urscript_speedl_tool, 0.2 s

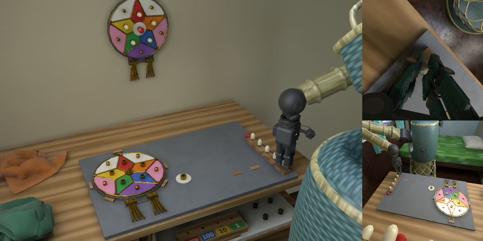R 340 788 1097, -1 100 0, -62 0 -79, 12. Camera 1626, -1 49 87, 100 3 0

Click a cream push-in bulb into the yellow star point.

speedl(in_tool([0.000, -0.002, -0.048, 0.00, 0.00, 0.00]), a=5)
rq_move(254)
